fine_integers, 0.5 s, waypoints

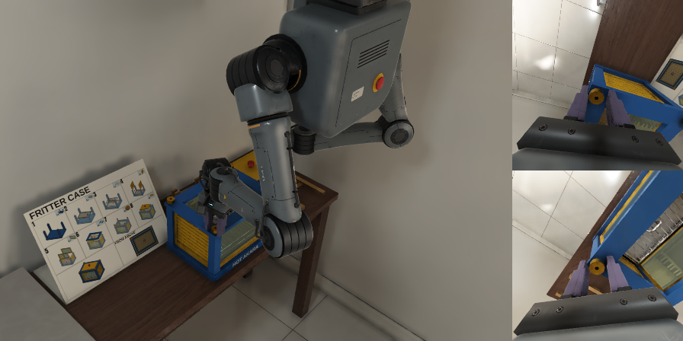R 210 -103 216, 0 0 -100, 68 73 0, 35. L 210 178 216, 0 0 -100, 99 13 0, 34. Base. Camera -546 985 1195, 50 -65 -57, -76 -65 7
21014,-10301,21593,-11438,-29253,41,3473,21031,17757,21623,-20679,-23634,61,3443,0,0,0

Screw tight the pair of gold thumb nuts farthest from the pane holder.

20951,-10248,21578,5270,-30975,9,3473,20941,17799,21622,-5565,-30923,-45,3443,-1,-11,-2
